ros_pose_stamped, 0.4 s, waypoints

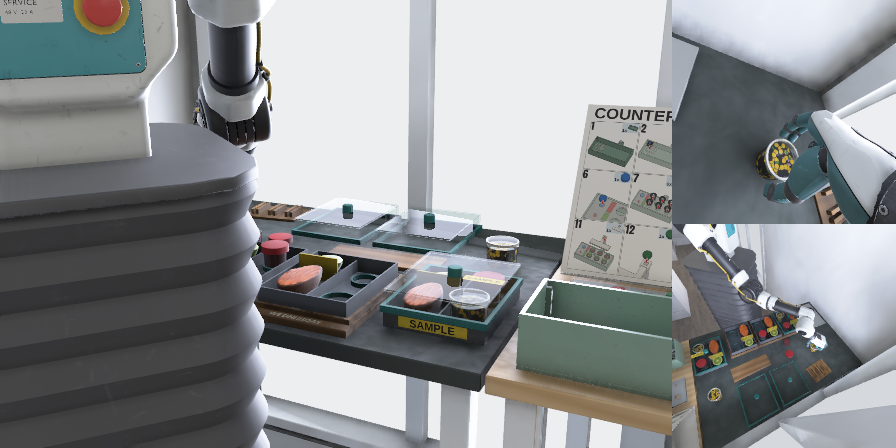R 639 -308 40, 0 0 -100, 98 18 0, 68, tips 15 5 124, 24 89 125, 7 88 125, -10 41 66, -21 40 59. Base. Camera -807 33 439, 89 -36 -28, -38 -92 -2
pose: {position: {x: 0.6388, y: -0.3083, z: 0.0396}, orientation: {x: 0.639, y: 0.769, z: 0.001, w: 0.001}}
gripper: {position: 0.0683}
thumb: {thumb_x: 0.0147, thumb_y: 0.0052, thumb_z: 0.1244}
index: {index_x: 0.0241, index_y: 0.0887, index_z: 0.1254}
middle: {middle_x: 0.0066, middle_y: 0.0882, middle_z: 0.1251}
ring: {ring_x: -0.0099, ring_y: 0.0407, ring_z: 0.0657}
little: {little_x: -0.0212, little_y: 0.0396, little_z: 0.0594}
base: {forward: 0.0000, left: 0.0000, turn_left: 0.000}

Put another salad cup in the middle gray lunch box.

pose: {position: {x: 0.6376, y: -0.3092, z: 0.0406}, orientation: {x: 0.639, y: 0.769, z: 0.001, w: 0.001}}
index: {index_x: 0.0240, index_y: 0.0889, index_z: 0.1253}
middle: {middle_x: 0.0065, middle_y: 0.0884, middle_z: 0.1251}
ring: {ring_x: -0.0099, ring_y: 0.0406, ring_z: 0.0655}
little: {little_x: -0.0217, little_y: 0.0396, little_z: 0.0587}
base: {forward: 0.0000, left: 0.0001, turn_left: 0.000}
